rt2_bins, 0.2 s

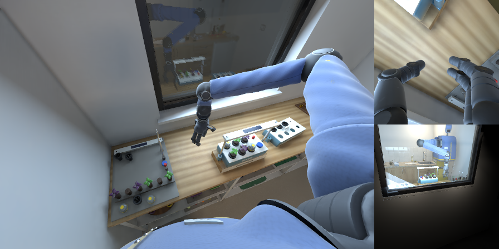R 628 -220 175, 1 -1 -100, -65 76 -1, 54, tips 0 -39 176, 15 38 178, -15 38 178. Base. Camera 136 -24 884, 66 -14 -74, -21 -98 0

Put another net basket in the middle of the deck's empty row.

0 107 168 127 127 129 120 164 128 128 128 128 128 128 128 128 128 128 128 128
